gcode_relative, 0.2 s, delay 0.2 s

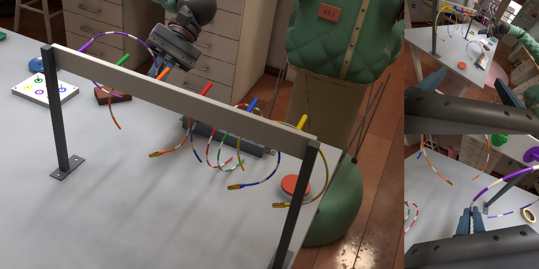R 806 -293 961, 82 -9 -57, 24 -84 48, 8. L 699 306 1022, 17 -91 -37, -95 -25 18, 110. Camera 1531 101 1494, -73 -27 -62, -40 91 8

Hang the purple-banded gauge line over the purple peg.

T1 G91 G1 X13.1 Y-9.8 Z5.2 A-2.0 B-1.3 C-4.3 S0.0
T2 G91 G1 X-0.2 Y0.4 Z0.0
